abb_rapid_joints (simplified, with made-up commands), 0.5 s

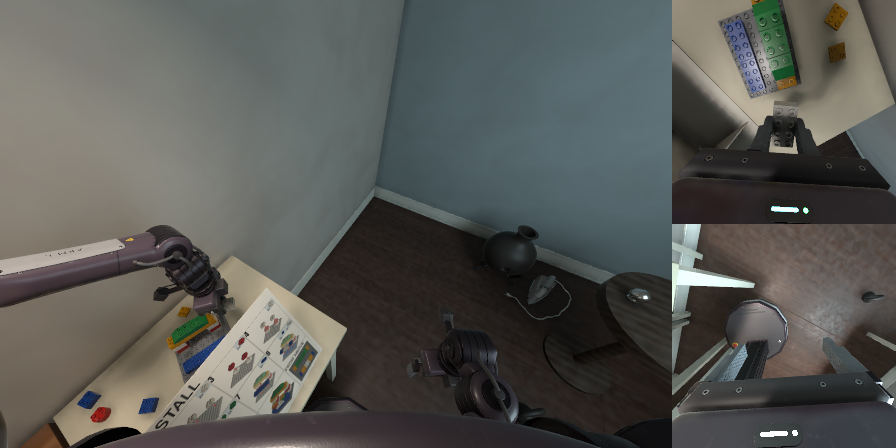R joints -42 -7 8 130 -5 -88 -6, 242 -250 117, 0 0 -100, 0 -100 0, 110. L joints 84 63 -116 101 -59 -9 52, 413 329 137, 0 0 -100, 96 28 0, 30. Torso joints 943. Base. Camera 132 0 802, 66 -1 -75, -2 -100 0
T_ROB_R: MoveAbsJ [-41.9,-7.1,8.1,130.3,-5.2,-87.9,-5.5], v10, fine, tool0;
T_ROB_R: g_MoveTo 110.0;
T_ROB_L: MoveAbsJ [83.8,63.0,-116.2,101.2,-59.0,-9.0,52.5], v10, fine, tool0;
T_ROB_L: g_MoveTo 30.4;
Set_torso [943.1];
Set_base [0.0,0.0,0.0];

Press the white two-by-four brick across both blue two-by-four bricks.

T_ROB_R: MoveAbsJ [-41.4,-7.0,8.1,129.9,-5.2,-88.1,-5.6], v10, fine, tool0;
T_ROB_L: MoveAbsJ [79.0,76.2,-122.9,107.3,-48.4,-14.4,60.4], v300, fine, tool0;
T_ROB_L: g_MoveTo 20.4;
Set_base [0.0,0.1,0.0];
